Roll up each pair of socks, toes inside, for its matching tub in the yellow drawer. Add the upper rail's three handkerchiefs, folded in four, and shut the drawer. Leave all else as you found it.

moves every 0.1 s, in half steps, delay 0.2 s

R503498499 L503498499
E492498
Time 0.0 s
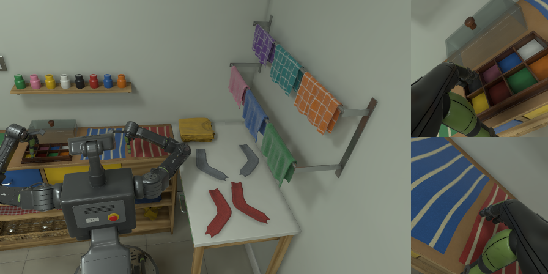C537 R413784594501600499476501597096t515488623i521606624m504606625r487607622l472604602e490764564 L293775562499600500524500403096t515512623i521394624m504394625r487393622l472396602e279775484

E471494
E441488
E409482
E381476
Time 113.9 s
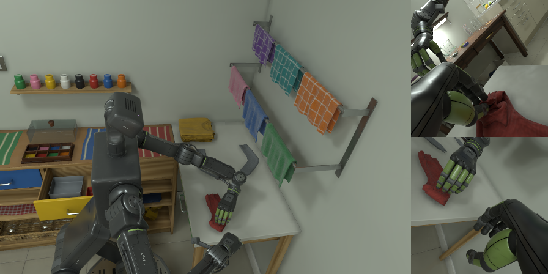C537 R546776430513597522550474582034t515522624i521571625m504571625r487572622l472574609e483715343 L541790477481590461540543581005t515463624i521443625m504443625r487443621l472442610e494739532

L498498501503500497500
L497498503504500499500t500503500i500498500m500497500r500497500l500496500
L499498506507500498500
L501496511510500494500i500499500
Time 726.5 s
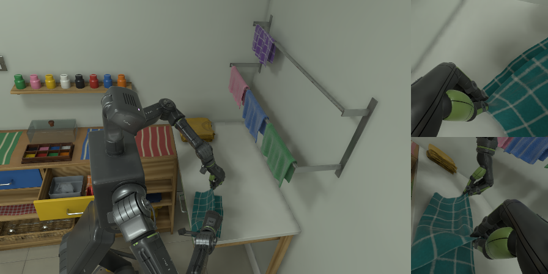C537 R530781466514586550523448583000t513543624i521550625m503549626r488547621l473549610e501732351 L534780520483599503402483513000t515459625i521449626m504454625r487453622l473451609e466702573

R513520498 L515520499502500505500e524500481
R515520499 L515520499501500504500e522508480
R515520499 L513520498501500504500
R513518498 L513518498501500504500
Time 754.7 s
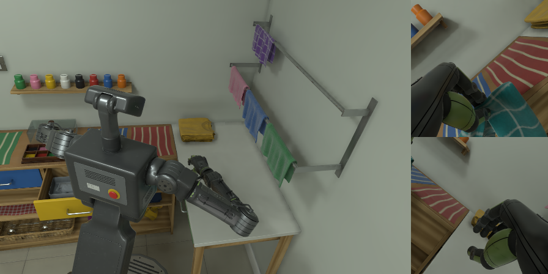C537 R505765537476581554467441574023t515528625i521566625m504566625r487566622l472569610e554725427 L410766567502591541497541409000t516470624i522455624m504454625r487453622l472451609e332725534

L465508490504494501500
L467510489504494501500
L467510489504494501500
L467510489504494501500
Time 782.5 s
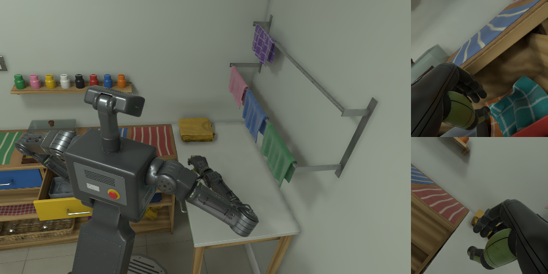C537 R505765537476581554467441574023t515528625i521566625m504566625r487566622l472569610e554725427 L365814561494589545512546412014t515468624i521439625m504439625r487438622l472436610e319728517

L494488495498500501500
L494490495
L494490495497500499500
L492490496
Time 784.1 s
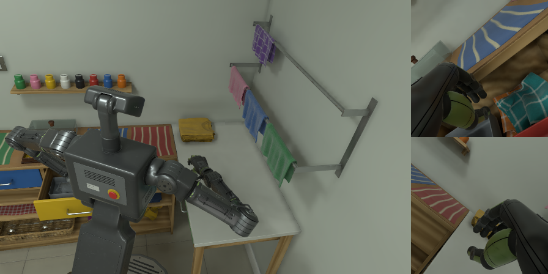C537 R505765537476581554467441574023t515528625i521566625m504566625r487566622l472569610e554725427 L360807558495593538513538408014t515468624i521439625m504439625r487438622l472436610e313718514

R502486506503502501500 L502480499500502500500i500499500
R504470511504502501500i500501500r500501500 L505456503500504500500t500502500i500498500m500499500r500499500l500499500
R504452518509504501500 L510434505499506498500
R505440523511506501500 L513418508499508498500t500502500i500498500m500498500r500498500l500498500
R506436525511506501500 L515410514500510500500
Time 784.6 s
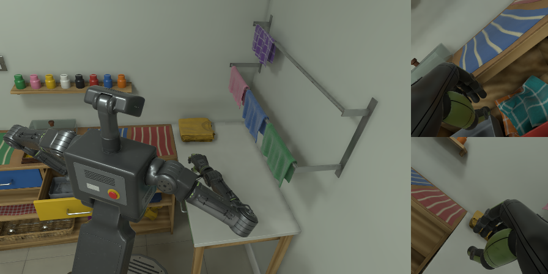C537 R505762538476580555468440573024t515528624i521566625m504566625r487567622l472569610e554725427 L361803558495593538512538408015t515468624i521438625m504439625r487438622l472436610e311715513

R507432527513506502500t500499500m500501500 L516412518501512502500t500501500i500498500m500498500r500498500l500498500
R508434527513508502500 L517416528504512501500t500501500
R507436527511508503500 L518420538510512499500t500501500
R507438527511506503500 L518428549515512500500t500501500m500499500
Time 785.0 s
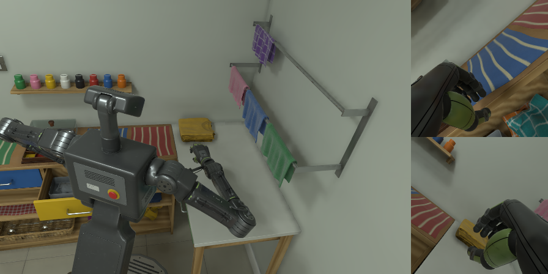C537 R506748544478575563472433569024t515528624i521567625m504566625r487567622l472569610e553729428 L364785561498593538505538407019t515470624i521436625m504437625r487436622l472434610e307703509

R508442525511506503500t500499500i500501500r500501500l500501500 L516432556516512499500t500502500i500499500m500499500r500499500l500499500
R507446523511506501500 L514436558518512498500m500499500
R504446520509504501500 L514436558520512498500m500499500r500499500l500499500
R504444518509504501500 L516434558520510498500m500499500
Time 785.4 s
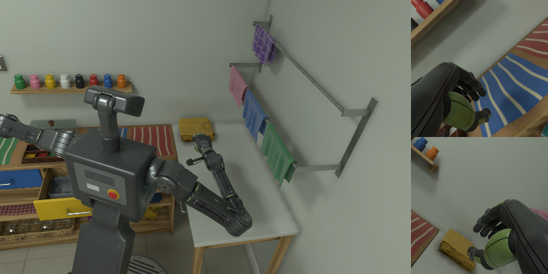C537 R508735551480569570476427565026t515527624i521567625m504567625r487568622l472569610e551734433 L368769572502589546497546411021t515471624i521435625m504435625r487435622l472433610e305696506

R501444516511506503500m500501500l500501500 L518432555520510498500t500501500i500499500m500499500r500499500l500499500
R500444515511506503500 L521428546518510498500
R498442513511506501500 L521422539516508499500t500501500i500499500m500499500r500499500l500498500
R497440511511506501500 L520420538516508497500
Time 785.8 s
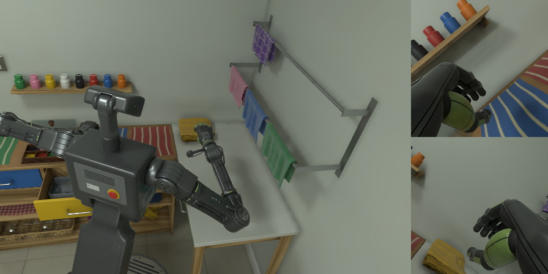C537 R509723556482563575480423560027t515526624i521568625m504567625r487568622l472570610e550738440 L372754585508581558490559420023t515472624i521434625m504434625r487434622l472432610e305695506

R497442511511506503500t500499500i500501500m500501500r500501500l500501500 L522420535516508497500t500501500i500499500m500499500r500499500
R497444511511506503500 L521420533516508497500
R497444509511506501500 L521418533515508495500m500499500
R497444509511504501500 L520418531515506495500
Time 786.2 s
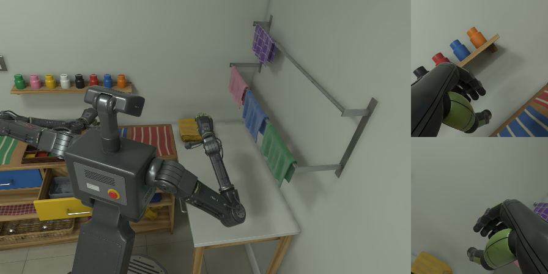C537 R508710559484557581483418555027t515526624i521568625m504568625r487569622l472571610e548741448 L376737594512574567486568428025t515473624i521433625m504433625r487433622l472430610e305694506

R496444508511504503500t500499500 L522418529516506497500t500501500i500499500m500499500r500499500l500499500
R498444507511506503500 L521416527516506497500
R498444507511506501500i500501500m500501500r500501500l500501500 L522414524515506495500m500499500
R497444505509506501500 L522414522515506495500
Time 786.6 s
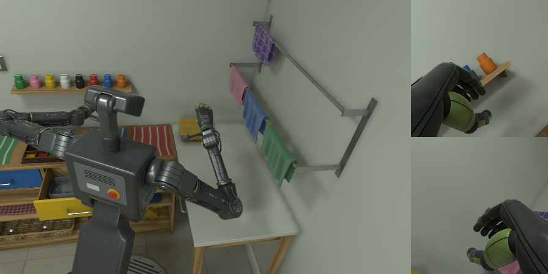C537 R507698562487550585486414549029t515525624i521569625m504569625r487569622l472571610e546743457 L381720602518565574485576436027t515474624i521432625m504432625r487432622l472430610e306694508

R499444503509506503500 L521414521513506496500t501501500i500499500r501499500l501499500
R499444503511506503500 L522414516513506496500e510500526
R500444500511506501500t500499500i500501500 L525412513513506496500t500501500m500499500r500499500e511498528
R499444498511506501500 L524412509511504496500t500501500e514496531
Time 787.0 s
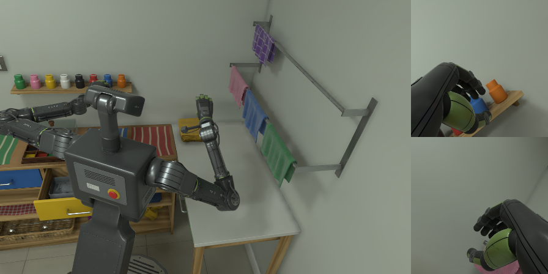C537 R507686564490544589490410543030t515525624i521569625m504570625r487570622l472572610e544742467 L386701607523557579484582445028t515475624i521432625m504431625r487431622l472429610e308696512

R499444498511506503500 L525412505511504496500t500501500i500499500r500499500l500499500
R499442496511506503500 L524410503511504496500
R496442495511506501500t501499500m500501500r500501500l500501500 L524412503511504496500
R496442495511506501500 L524412503511506496500
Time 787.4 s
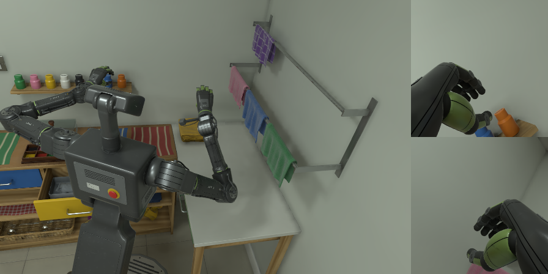C537 R507674565494537593493407536031t514524624i521570625m504570625r487570622l472572610e541739476 L391682610528549583485587453030t515476624i521431625m504430625r487430622l473428610e311695518

R494442495509504503500 L523410501510506497500t500501500i500499500m500499500l500499500
R494442494509504503500 L523408501510504497500
R493442492511506501500t500499500i500501500m500501500r501501500l500501500 L523410501511504496500t500501500r500499500
R491442492511506501500 L523410501511504496500t500501500e529474533
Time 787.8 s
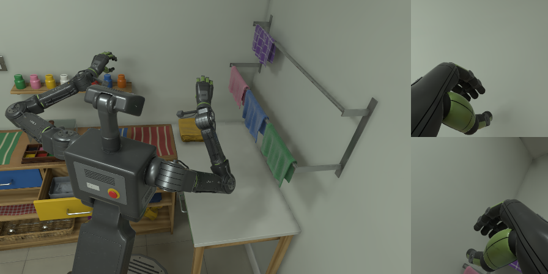C537 R506661565497529596495405529033t515523624i521570625m504571625r487571622l472573610e539735485 L396663612532542585485591460031t515476624i521430625m504430625r488429622l473427610e315694526

R489444493511506503500 L523410499509504495500t500501500m500499500l500499500
R489444493511506503500 L520410498509502495500
R491442492511506501500t500499500i500501500l500501500 L521412500508502498500t500501500i500499500r500499500
R489442491511506501500 L521410500508504498500
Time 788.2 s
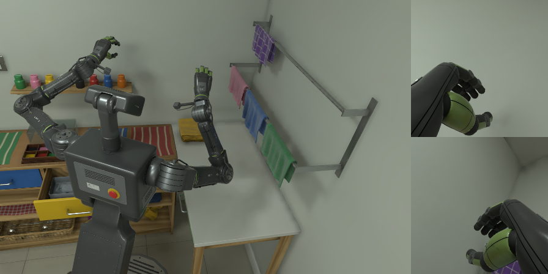C537 R504649564501522598497402522034t515522624i521571625m504572625r488572622l472574610e536729494 L401644613536535587486594467033t515477624i521429625m504429625r488429622l473427610e321689533

R489444491511506503500 L522410497509504495500t500501500m500499500l500499500
R489448491511504503500 L520416496507502496500
R491454492509504501500 L515426495506502498500e533462517
R493464492506504500500 L513442496506502498500e524466509
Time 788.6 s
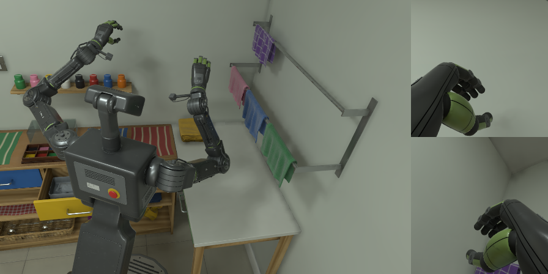C537 R502636563505514599500401514035t515522624i521572625m504572625r488572622l472575610e532721503 L406624613539530587488596473035t515478624i521428625m504428626r488428622l473426610e330682540

R494472494504502501500 L509458495e519480508
R496484495 L505478496e513492506
Le505498503
L501498497
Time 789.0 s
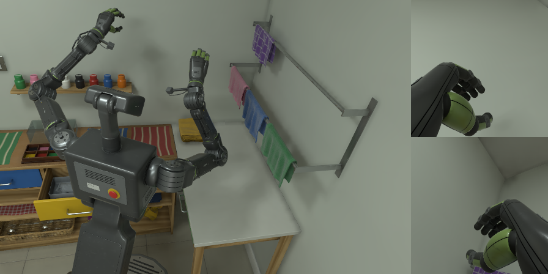C537 R500628562507509599501400509035t515522624i521572625m504572625r488572622l472575610e530716507 L408612613540526588489596476035t515478624i521428625m504428626r488428622l473425610e335675543

hold
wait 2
R503498495 L503498495
R505498494 L505496494
L505496494
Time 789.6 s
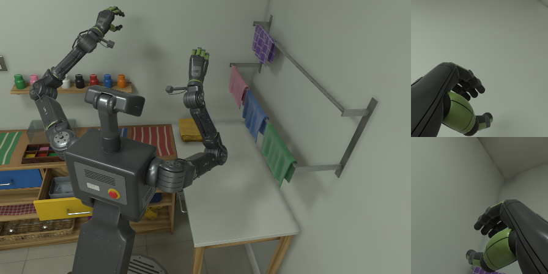C537 R500628562507509599501400509035t515522624i521572625m504572625r488572622l472575610e530715507 L408611613540526588489596476035t515478624i521428625m504428626r488428622l473425610e335675543

hold
L501498496
hold
B501500498
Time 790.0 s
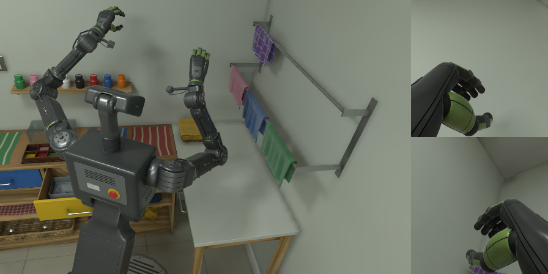C537 R500628562507509599501400509035t515522624i521572625m504572625r488572622l472575610e530715507 L409611613540526588489596476035t515478624i521428625m504428626r488428622l473425610e336674543

B503501491
B507502481
B511502470
B515503460
B518504450
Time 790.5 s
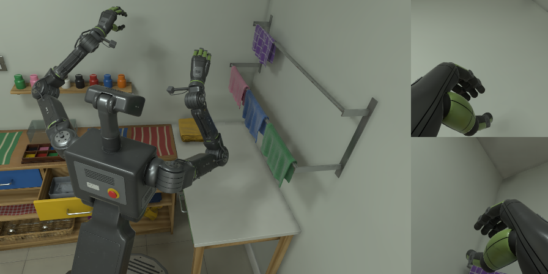C537 R503627561510509599501400509035t515522624i521572625m504572625r488572622l472575610e531716506 L413611614542526587489597477035t515478624i521428625m504428626r488428622l473425610e338675547

B521504442
R502498495 B523504436
B525505430
B527505425
